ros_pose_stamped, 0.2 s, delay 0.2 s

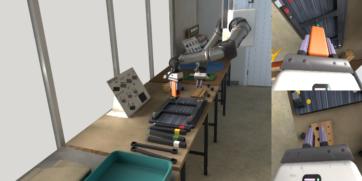R 316 137 96, 22 58 -79, 94 -34 1, 16. L 516 510 216, -1 -1 -100, 65 -76 0, 42. Base. Camera 565 2135 754, 13 -94 -32, -99 -11 -8
right_pose: {position: {x: 0.3163, y: 0.1373, z: 0.0963}, orientation: {x: -0.774, y: -0.542, z: -0.270, w: 0.185}}
right_gripper: {position: 0.0164}
left_pose: {position: {x: 0.5164, y: 0.5101, z: 0.2164}, orientation: {x: 0.938, y: 0.348, z: -0.005, w: 0.002}}
left_gripper: {position: 0.0418}
base: {forward: 0.0000, left: 0.0000, turn_left: 0.000}

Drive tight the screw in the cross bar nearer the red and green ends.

right_pose: {position: {x: 0.3159, y: 0.1367, z: 0.0957}, orientation: {x: -0.774, y: -0.542, z: -0.270, w: 0.185}}
left_pose: {position: {x: 0.5154, y: 0.5099, z: 0.2033}, orientation: {x: 0.938, y: 0.348, z: 0.000, w: -0.001}}
left_gripper: {position: 0.0318}
base: {forward: 0.0000, left: 0.0001, turn_left: 0.000}
